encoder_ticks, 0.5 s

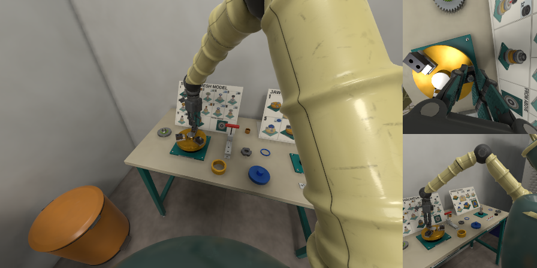R joints 140 -12 20 88 -5 -51 159, 778 65 119, 1 0 -100, 73 -68 1, 21. Torso joints 549. Base. Camera 136 3 567, 77 3 -64, 3 -100 0
3646,1913,2272,3053,1988,1471,3859,21,549,0,0,2048

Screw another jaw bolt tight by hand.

3595,2016,2392,3050,1782,1438,3373,21,550,0,0,2048
